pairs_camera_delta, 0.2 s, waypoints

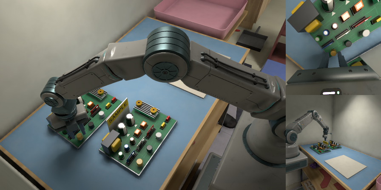R -234 137 846, 6 65 76, 91 -35 22, 28. Base. Camera 774, -6 -65 -76

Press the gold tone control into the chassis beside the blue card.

position x=+0 y=-26 z=-30 grip=+32 | base forward=+0 left=+0 turn_left=+0.0
